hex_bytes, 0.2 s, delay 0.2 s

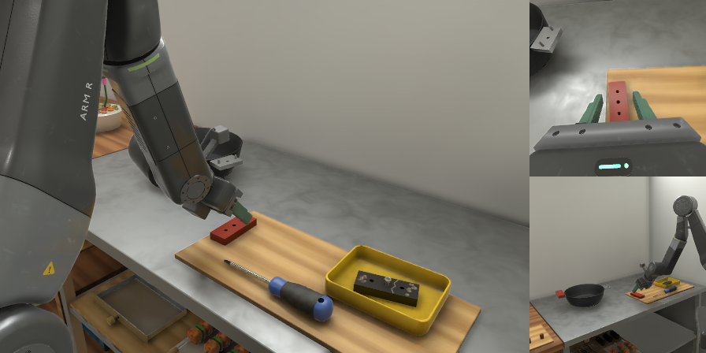R -56 397 713, 41 73 54, 80 0 -60, 54. Base. Camera 1312, 0 41 91, 100 -1 0

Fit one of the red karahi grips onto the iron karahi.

7C180585080080080081B800800800
